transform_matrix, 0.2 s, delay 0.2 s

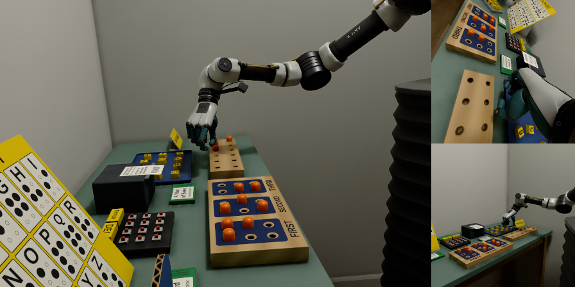R 470 -487 70, 0 0 -100, 79 61 0, 16, tips 17 25 106, 17 69 108, 6 44 74, -10 40 66, -21 39 60. Base. Camera 945 370 365, -49 -83 -27, -85 52 -6
matrix: -0.608 0.794 -0.001 0.470 0.794 0.608 0.004 -0.487 0.004 0.001 -1.000 0.070; gripper: 0.016; thumb: 0.017 0.025 0.106; index: 0.017 0.069 0.108; middle: 0.006 0.044 0.074; ring: -0.010 0.040 0.066; little: -0.021 0.039 0.060
base: 0.000 0.000 0.000

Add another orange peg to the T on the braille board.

matrix: -0.558 0.830 0.002 0.431 0.830 0.558 0.000 -0.580 -0.001 0.002 -1.000 0.070; index: 0.017 0.068 0.108
